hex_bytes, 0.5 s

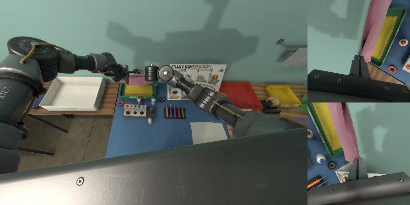R -6 588 564, 2 76 65, 1 -65 76, 3. L -183 587 568, 0 76 65, -2 65 -76, 3. Camera 845, 0 86 51, 100 0 0

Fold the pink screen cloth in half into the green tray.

972AD0A717657F980AFC169252FA6A8987FD803F56
